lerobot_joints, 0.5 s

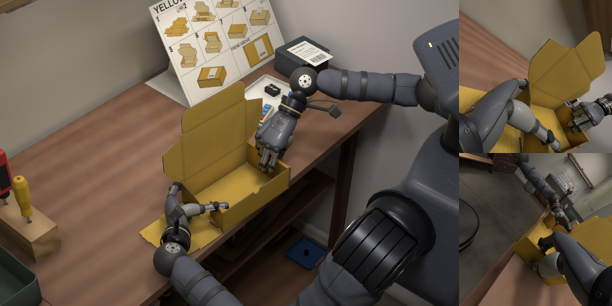R joints 53 41 -60 84 101 -68 -71, 532 -142 33, 8 12 -99, -12 99 11, 4, tips 18 42 122, 23 62 123, 6 59 123, -10 44 55, -22 42 51. L joints 17 13 -11 78 95 -50 5, 581 59 54, -7 -99 -13, -100 7 0, 96, tips 28 25 118, 23 -124 115, 4 -107 125, -10 -38 59, -21 -38 54. Torso joints 667. Base. Camera -269 970 1227, 49 -58 -64, -76 -65 1
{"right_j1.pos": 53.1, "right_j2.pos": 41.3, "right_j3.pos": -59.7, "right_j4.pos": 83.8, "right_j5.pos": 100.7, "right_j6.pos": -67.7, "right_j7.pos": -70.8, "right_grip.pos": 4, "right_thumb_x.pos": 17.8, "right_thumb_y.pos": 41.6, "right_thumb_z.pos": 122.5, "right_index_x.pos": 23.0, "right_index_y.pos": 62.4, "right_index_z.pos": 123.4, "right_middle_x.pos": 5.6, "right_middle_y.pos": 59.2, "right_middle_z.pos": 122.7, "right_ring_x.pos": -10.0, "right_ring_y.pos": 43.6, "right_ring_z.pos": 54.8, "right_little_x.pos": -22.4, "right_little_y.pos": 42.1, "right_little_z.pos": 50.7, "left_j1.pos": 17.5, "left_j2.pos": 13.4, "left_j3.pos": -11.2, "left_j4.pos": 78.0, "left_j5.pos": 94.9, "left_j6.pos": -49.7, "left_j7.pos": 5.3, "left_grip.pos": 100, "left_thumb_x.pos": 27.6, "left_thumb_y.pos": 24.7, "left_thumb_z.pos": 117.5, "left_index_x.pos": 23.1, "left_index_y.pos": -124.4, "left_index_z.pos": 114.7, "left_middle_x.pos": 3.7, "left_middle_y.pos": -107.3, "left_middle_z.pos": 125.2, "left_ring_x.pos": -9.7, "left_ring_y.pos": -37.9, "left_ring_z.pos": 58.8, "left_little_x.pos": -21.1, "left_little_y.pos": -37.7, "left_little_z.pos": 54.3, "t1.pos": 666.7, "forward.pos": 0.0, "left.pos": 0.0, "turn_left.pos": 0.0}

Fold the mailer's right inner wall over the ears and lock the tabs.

{"right_j1.pos": 52.5, "right_j2.pos": 39.6, "right_j3.pos": -60.5, "right_j4.pos": 80.9, "right_j5.pos": 100.8, "right_j6.pos": -68.2, "right_j7.pos": -72.2, "right_grip.pos": 0, "right_thumb_x.pos": 18.1, "right_thumb_y.pos": 59.5, "right_thumb_z.pos": 115.3, "right_index_x.pos": 22.3, "right_index_y.pos": 57.0, "right_index_z.pos": 121.8, "right_middle_x.pos": 5.9, "right_middle_y.pos": 54.3, "right_middle_z.pos": 121.1, "right_ring_x.pos": -10.0, "right_ring_y.pos": 43.0, "right_ring_z.pos": 55.9, "right_little_x.pos": -22.0, "right_little_y.pos": 42.1, "right_little_z.pos": 50.8, "left_j1.pos": 19.0, "left_j2.pos": 14.0, "left_j3.pos": -12.0, "left_j4.pos": 76.1, "left_j5.pos": 94.7, "left_j6.pos": -51.3, "left_j7.pos": 7.0, "left_grip.pos": 95, "left_thumb_x.pos": 14.6, "left_thumb_y.pos": 0.5, "left_thumb_z.pos": 125.1, "left_index_x.pos": 24.1, "left_index_y.pos": -94.4, "left_index_z.pos": 125.7, "left_middle_x.pos": 6.7, "left_middle_y.pos": -104.6, "left_middle_z.pos": 125.8, "left_ring_x.pos": -9.7, "left_ring_y.pos": -39.9, "left_ring_z.pos": 65.8, "left_little_x.pos": -21.1, "left_little_y.pos": -38.7, "left_little_z.pos": 59.3, "t1.pos": 664.4, "forward.pos": -0.1, "left.pos": 0.0, "turn_left.pos": 0.0}
